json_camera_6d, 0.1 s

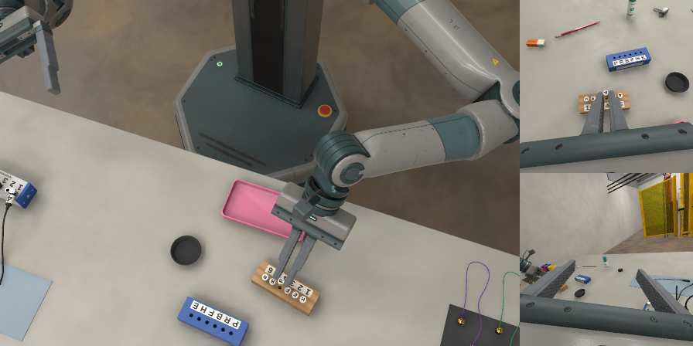R -416 -122 1027, 29 90 -34, -88 39 27, 128. L 44 181 1049, -32 79 53, -87 -47 17, 11. Camera 1102, -2 -42 -91
{"right": {"position": [-0.416, -0.122, 1.027], "rotation": [-0.375, -0.219, -0.901, -0.881, 0.387, 0.273], "gripper": 0.128}, "left": {"position": [0.044, 0.181, 1.049], "rotation": [-0.381, 0.401, -0.833, -0.867, -0.467, 0.171], "gripper": 0.011}}

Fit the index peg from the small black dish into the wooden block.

{"right": {"position": [-0.416, -0.122, 1.027], "rotation": [-0.376, -0.221, -0.900, -0.881, 0.387, 0.273], "gripper": 0.128}, "left": {"position": [0.045, 0.182, 1.051], "rotation": [-0.412, 0.354, -0.840, -0.854, -0.471, 0.220], "gripper": 0.008}}
